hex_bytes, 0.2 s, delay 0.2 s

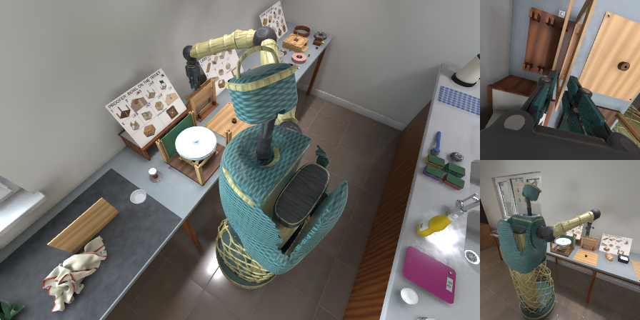R -281 978 1263, 0 100 -1, 83 -1 -55, 21. Base. Camera 1237, 2 83 56, 100 -2 0

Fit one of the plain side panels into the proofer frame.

8A47C881C800800800D00800800800
